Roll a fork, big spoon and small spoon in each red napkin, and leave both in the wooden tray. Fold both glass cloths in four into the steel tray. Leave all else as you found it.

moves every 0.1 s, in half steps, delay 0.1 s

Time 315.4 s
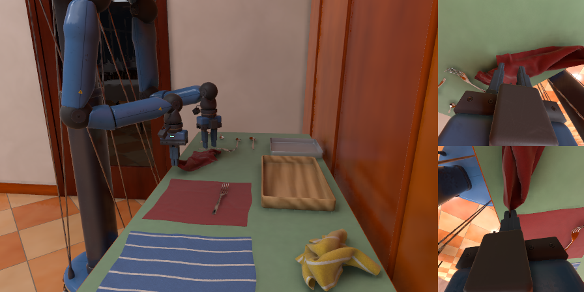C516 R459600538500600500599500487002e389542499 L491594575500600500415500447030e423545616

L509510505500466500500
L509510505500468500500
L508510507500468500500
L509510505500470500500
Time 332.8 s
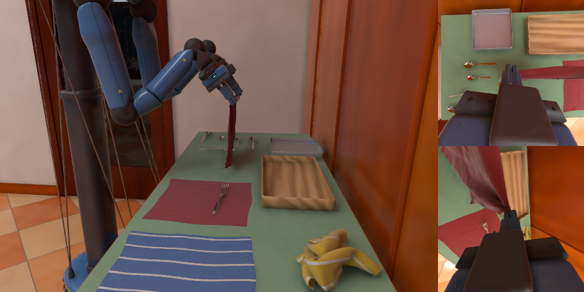C516 R516540537561579494578439490002e422543516 L525540598561579491470512405002e428545615

R535458491496502488500 L536458506500498487500
R533462490498502489500 L532464505501498490500
R529466491497504490500 L530468506501498492500
R522474491496504492500 L525474507503498492500
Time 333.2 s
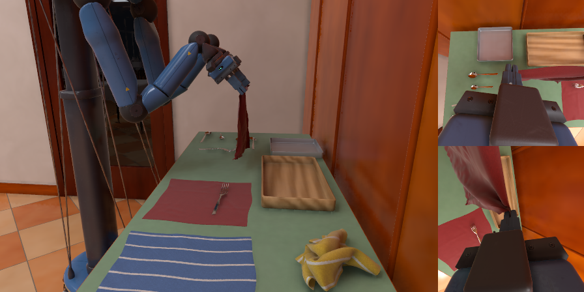C516 R525530536568573493572431490002e430541519 L533530598568573489471513405002e437543613

R518480491496502494500 L519482507502498494500
R510490491497502497500 L510490508
hold
R498500493 L500500506
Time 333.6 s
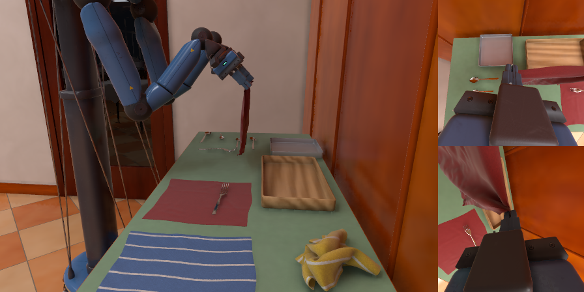C516 R528527536570571492570429491002e433541519 L536527598570571489471513405002e440543613

hold
hold
hold
hold
